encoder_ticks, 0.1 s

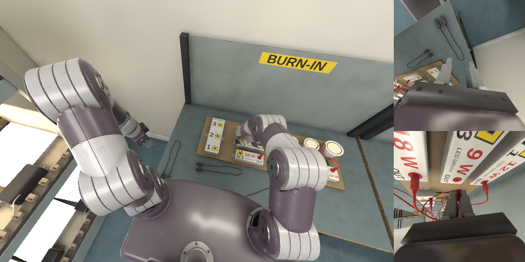R joints -13 48 54 55 -82 43 146, 534 -236 98, 35 -62 -71, 87 50 -1, 12. L joints 41 -7 44 118 29 24 -103, 286 328 264, 17 -12 -98, 57 82 0, 36. Torso joints 830. Base. Camera 9 19 893, 52 14 -84, 25 -97 0
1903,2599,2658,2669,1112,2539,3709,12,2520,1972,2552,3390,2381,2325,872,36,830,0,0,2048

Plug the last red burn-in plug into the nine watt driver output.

1905,2626,2655,2649,1108,2538,3714,0,2520,1973,2552,3390,2381,2325,872,36,830,0,0,2048
